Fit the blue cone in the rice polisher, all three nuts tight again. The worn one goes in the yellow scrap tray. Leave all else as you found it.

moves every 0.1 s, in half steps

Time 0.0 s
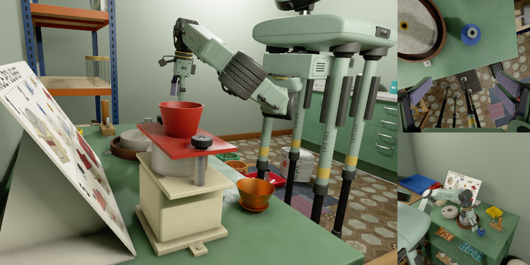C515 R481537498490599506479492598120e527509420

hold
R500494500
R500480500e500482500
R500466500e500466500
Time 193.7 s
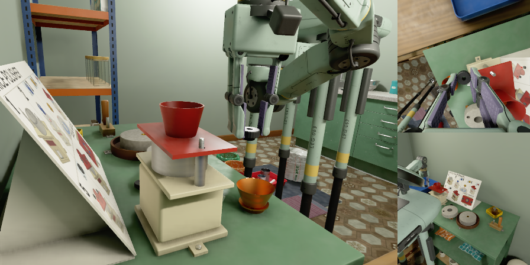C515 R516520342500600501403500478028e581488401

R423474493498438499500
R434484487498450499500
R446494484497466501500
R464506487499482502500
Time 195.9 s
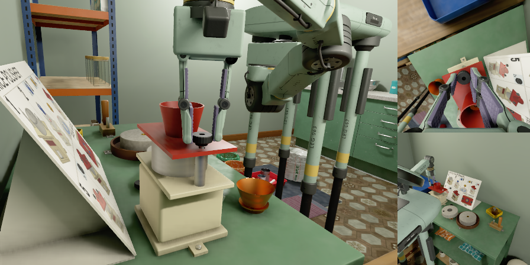C515 R502522339500600500400500502028e565489397

R500504500500612500500
R500504500500612500500
R500504500500612500500
R500504500500612500500
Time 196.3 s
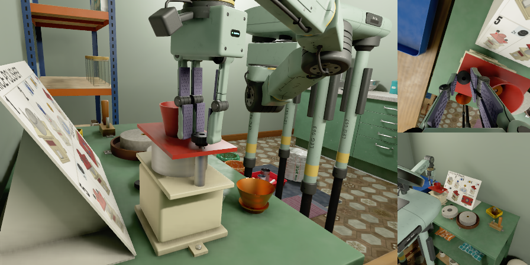C515 R502523339500600500432500573028e565492396

R500504500500610500500
R498504499500610500500
R498504499500610500500
R500504500500608500500
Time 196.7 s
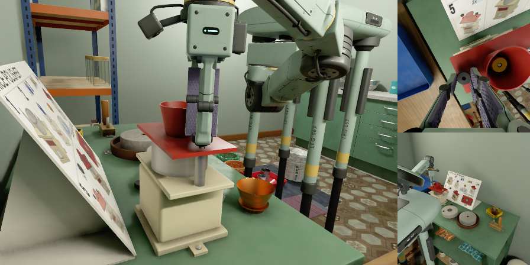C515 R502523339500600500503500600028e565494395

R500504500500610500500
R500504500500612500500
R500504500500610500500
R500504500500610500500
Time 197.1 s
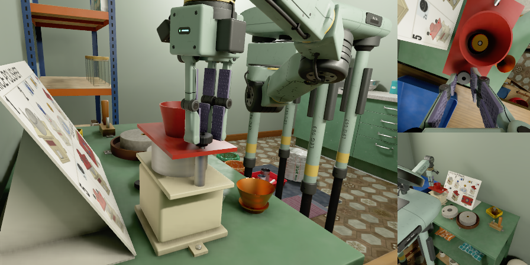C515 R502523339500600500573500568028e564496394

R500504500500612500500
R500504500500610500500e503492503
R500504500500612500500
R500504500500612500500
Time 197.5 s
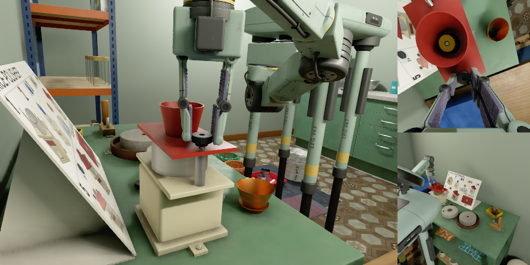C515 R502523339500600500600500495028e564495395

R500504500500610500500
R500504500500602500500
R500504500500566500500
R500504500500526500500
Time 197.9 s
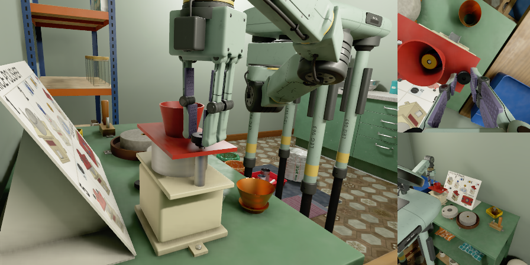C515 R502523339500600500581500441028e564496394

hold
hold
R500500500
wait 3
R500502500500496500510
R500502500500486500506
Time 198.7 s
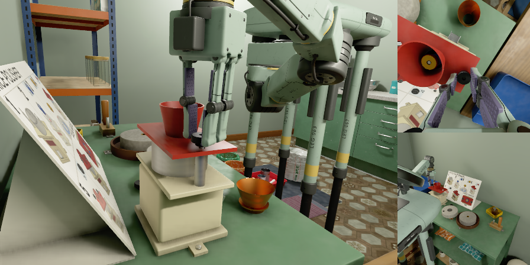C515 R502523339500600500581500442028e564496394

R500502500500450500500
R501498498500412500500
R503498499500392500500
R502500501500386500500
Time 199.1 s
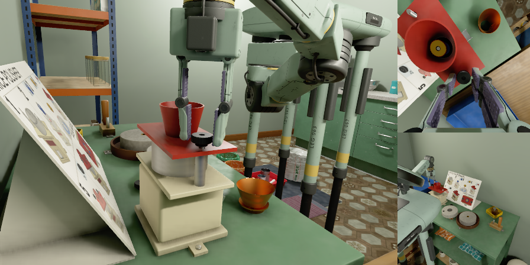C515 R502523339500600500600500491034e564495395

R500500500500388500500
R498500499500388500500
R500500500500388500500
R500500500500390500500
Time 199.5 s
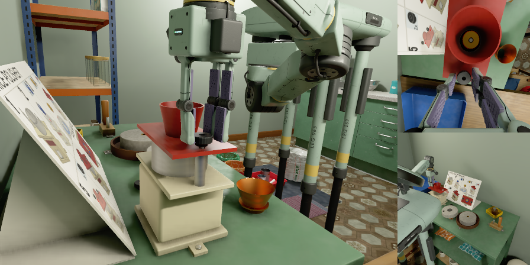C515 R502523339500600500575500567034e565494395

R500498500500390500500
R500500500500388500500
R500500500500390500500
R500500500500388500500
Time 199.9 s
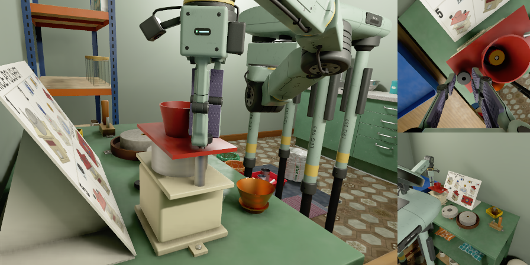C515 R502523339500600500505500600034e565491396

R500500500500386500500
R502500501500390500500
R500500500500388500500
R500498500500390500500
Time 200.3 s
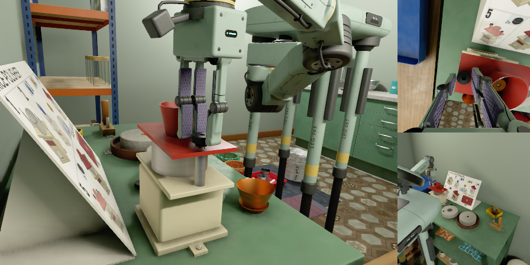C515 R502523339500600500431500572034e565489397

R500500500500388500500
R500500500500386500500
R500500500500390500500
R500498500500388500500
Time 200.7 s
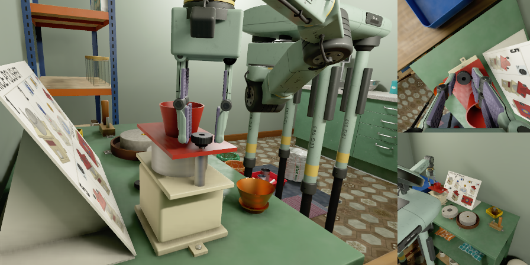C515 R502523339500600500400500500034e565486399

R500500500500388500500
R500500500500390500500e498492504
R500500500500390500500e500500500
R500500500500388500500
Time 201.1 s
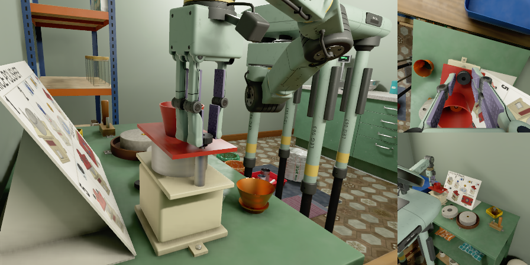C515 R502523339500600500431500428034e565484400

R500500500500388500500e500500500
R500500500500388500500e499504497
R500500500500388500500
R499502502500396500487
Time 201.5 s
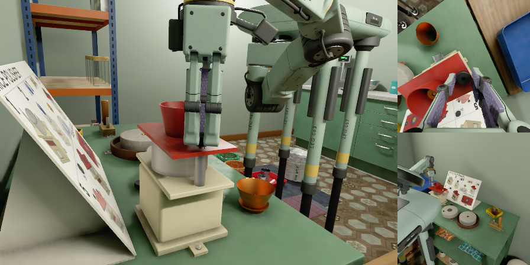C515 R502523339500600500505500400034e564484400

R499500502500438500500
R500500500500488500500
R500500500500546500500
R500500500500588500500
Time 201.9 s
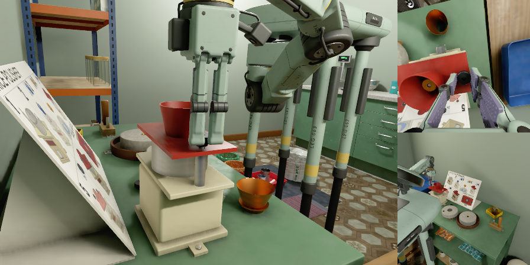C515 R502523339500600500519500402029e564483400

R500500500500608500500
R500500500500614500500
R500500500500612500490
R500500500500612500500
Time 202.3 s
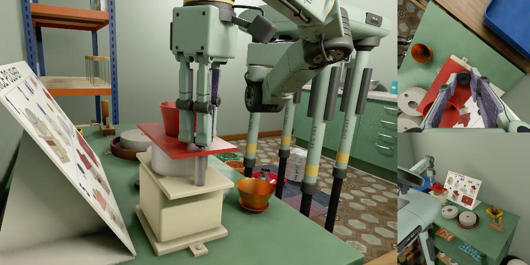C515 R502523339500600500443500418028e565486399

R500500500500614500500
R500500500500614500500
R500500500500612500500
R500500500500612500500
